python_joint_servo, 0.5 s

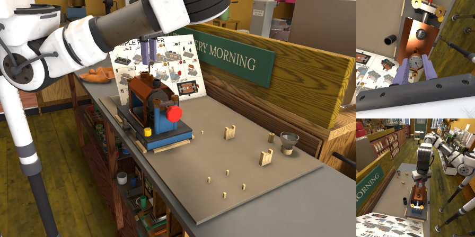R joints 23 111 -76 124 -66 89 146, 512 262 264, 1 0 -100, -68 -73 -1, 30. Torso joints 659. Base. Camera 395 -601 494, 22 86 -46, 97 -24 2
arm.servo_j([0.398, 1.944, -1.332, 2.156, -1.146, 1.553, 2.552])
arm.gripper.move(0.030)
torso.move(0.659)
base.move(0.000, 0.000, 0.000)

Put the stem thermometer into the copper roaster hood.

arm.servo_j([0.400, 1.933, -1.349, 2.155, -1.155, 1.547, 2.544])
arm.gripper.move(0.000)
